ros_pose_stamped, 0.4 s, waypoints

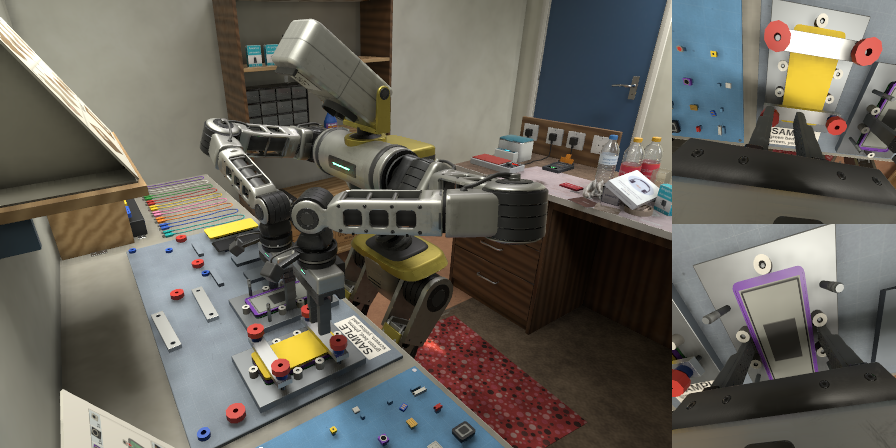R 333 81 891, 0 0 -100, -3 -100 0, 85. L 360 301 965, 1 0 -100, -11 -99 0, 27. Base. Camera 648 832 1425, -48 -77 -42, -84 54 -3
right_pose: {position: {x: 0.3333, y: 0.0812, z: 0.8913}, orientation: {x: 1.000, y: -0.015, z: 0.000, w: 0.000}}
right_gripper: {position: 0.0848}
left_pose: {position: {x: 0.3605, y: 0.3013, z: 0.9649}, orientation: {x: -0.998, y: 0.057, z: -0.005, w: 0.002}}
left_gripper: {position: 0.0272}
base: {forward: 0.0000, left: 0.0000, turn_left: 0.000}

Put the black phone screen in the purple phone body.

right_pose: {position: {x: 0.3331, y: 0.0756, z: 0.9043}, orientation: {x: 1.000, y: -0.015, z: -0.001, w: 0.002}}
base: {forward: -0.0001, left: 0.0000, turn_left: 0.000}
